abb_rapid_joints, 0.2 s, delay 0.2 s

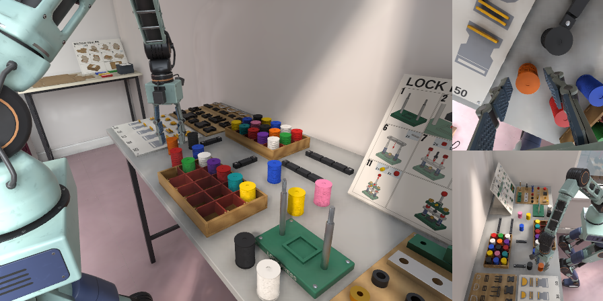R joints -25 43 32 97 -29 48 19, 379 387 837, 0 0 -100, 78 -63 0, 56. Torso joints 312. Base. Camera 168 -449 1184, 39 81 -43, 89 -46 -5
MoveAbsJ [-25.1,43.3,31.7,97.0,-29.2,48.0,18.6], vmax, fine, tool0;
g_MoveTo 55.8;
Set_torso [311.8];
Set_base [0.0,0.0,0.0];

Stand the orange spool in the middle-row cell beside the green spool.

g_MoveTo 30.8;
Set_base [-0.1,0.1,0.0];
